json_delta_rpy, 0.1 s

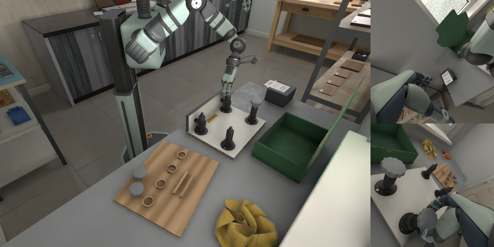R 480 -216 130, 7 10 -99, -43 -89 -12, 41, tips 6 11 104, 22 63 105, 6 65 105, -8 36 47. L 491 44 422, 0 1 -100, -91 41 1, 81, tips 13 10 103, 18 -89 104, 3 -89 105, -11 -90 102. Base. Camera 357 -1107 669, -7 76 -65, 100 9 0

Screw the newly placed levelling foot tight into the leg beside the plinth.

{"right": {"rotation": {"roll": -0.2, "pitch": 0.0, "yaw": -2.3}, "grip": 0.33}}
